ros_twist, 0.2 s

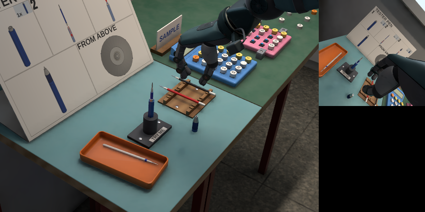R 492 47 156, 1 0 -100, 100 7 1, 26, tips 15 26 124, 21 67 125, 4 68 125. Camera 70 752 735, 45 -63 -63, -79 -61 5

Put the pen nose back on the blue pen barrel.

twist: {linear: {x: -0.041, y: -0.040, z: -0.190}, angular: {x: 0.00, y: 0.00, z: -0.08}}
gripper: {position: 0.026}
thumb: {thumb_x: 0.000, thumb_y: 0.000, thumb_z: 0.000}
index: {index_x: 0.000, index_y: 0.000, index_z: 0.000}
middle: {middle_x: 0.000, middle_y: 0.000, middle_z: 0.000}
